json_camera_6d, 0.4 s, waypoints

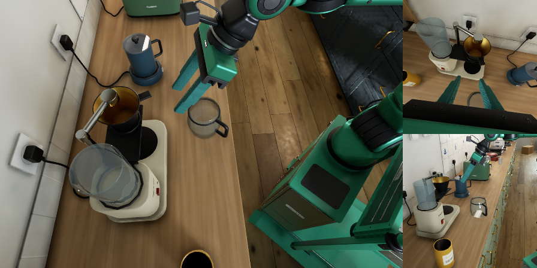R -50 -86 521, -52 47 72, -13 -87 47, 56. Camera 697, -2 -45 -89
{"arm": {"position": [-0.050, -0.086, 0.521], "rotation": [-0.845, -0.152, -0.512, -0.131, -0.871, 0.474], "gripper": 0.056}}

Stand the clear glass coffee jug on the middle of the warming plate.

{"arm": {"position": [0.052, -0.040, 0.566], "rotation": [-0.795, -0.494, -0.353, 0.343, -0.845, 0.411], "gripper": 0.056}}
